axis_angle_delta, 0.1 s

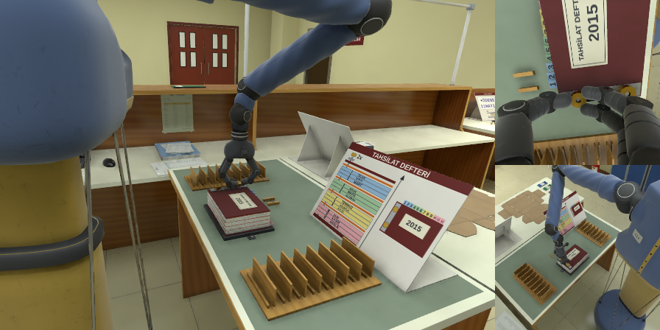R 392 -487 885, 0 1 -100, -7 100 1, 13, tips 0 -20 158, 15 15 160, -15 16 160. Base. Camera -664 -378 1333, 94 -12 -33, -12 -99 3

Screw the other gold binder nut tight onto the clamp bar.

position: 0.0 0.1 0.0; rotation: 0.00 0.00 -1.00 24.0; gripper: 0.0; thumb: 0.0 0.8 -0.3; index: 0.0 -0.6 -0.3; middle: 0.0 -0.6 -0.3
base: 0.0 0.0 0.0
